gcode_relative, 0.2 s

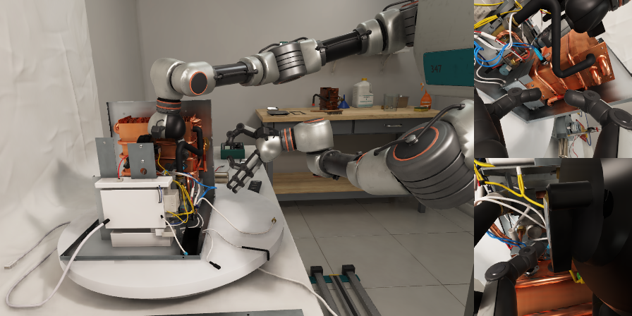R 776 -183 247, 16 -9 -98, 98 -11 17, 22, tips 0 -19 144, 23 89 139, 0 20 147, -23 92 138. L 612 -193 280, 94 -28 -20, -1 -59 81, 27, tips 0 23 129, 23 -102 130, 0 -22 131, -23 -102 129. Base. Camera 662 613 475, -9 -96 -26, -99 10 -3

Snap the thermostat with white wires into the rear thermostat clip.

T1 G91 G1 X1.4 Y-0.3 Z0.5 A-0.2 B-0.4 C0.6 S26.4
T1 M100 (index) 0.0 1.0 0.3
T1 M100 (middle) 0.0 -0.2 1.0
T2 G91 G1 X0.0 Y0.0 Z0.0 A0.0 B0.0 C0.0 S27.0
